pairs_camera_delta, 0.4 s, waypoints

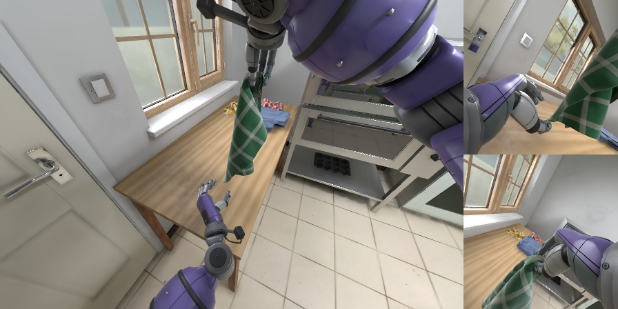R 56 -187 388, -1 53 85, 28 -82 51, 0, tips 18 40 123, 26 54 126, 5 55 126, -13 49 122. L -41 121 550, 35 -37 86, 82 56 -9, 46, tips 15 -16 124, 21 -78 125, 4 -78 125, -12 -79 122. Base. Head 0 40. Camera 1373, 0 -77 -64

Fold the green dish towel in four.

R: position x=+0 y=+0 z=+0 thumb thumb_x=+1 thumb_y=+27 thumb_z=-13 index index_x=-6 index_y=-17 index_z=-8 middle middle_x=+0 middle_y=-10 middle_z=-5 ring ring_x=+0 ring_y=+1 ring_z=+0 | L: position x=+10 y=-12 z=+29 rotation rx=+0.0 ry=+0.0 rz=+0.0 grip=+1 thumb thumb_x=+0 thumb_y=+0 thumb_z=+0 index index_x=+0 index_y=+0 index_z=+0 middle middle_x=+0 middle_y=-1 middle_z=+0 ring ring_x=+0 ring_y=-1 ring_z=+0 | base forward=+0 left=+0 turn_left=+0.0 | head pan=+0.0 tilt=-0.1
